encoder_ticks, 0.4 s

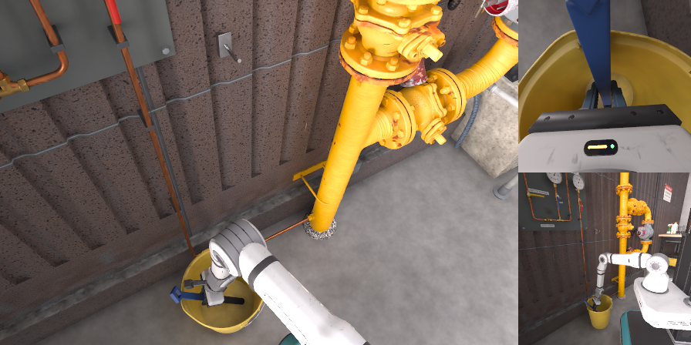R joints 33 90 83 -86 -18 21, 535 -224 206, 29 18 -94, 54 -84 1, 22. Torso joints 244. Camera 284 79 1568, 13 -52 -84, -96 -28 2
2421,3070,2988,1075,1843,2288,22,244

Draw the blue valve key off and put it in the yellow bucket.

2420,3086,2970,1058,1851,2303,1,244
